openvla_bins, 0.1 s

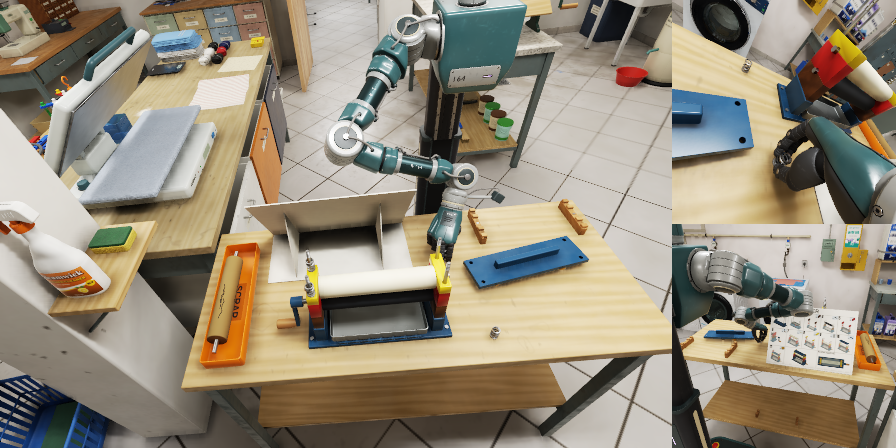R 309 87 969, 8 74 67, -46 62 -63, 9, tips 15 35 124, 24 57 125, 6 60 125, -10 40 59, -21 40 54. Base. Camera 1630, -10 -70 -71

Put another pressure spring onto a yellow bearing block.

127 119 119 128 128 128 0 128 128 128 128 128 128 128 128 128 128 128 128 128 128 128 128 128 128
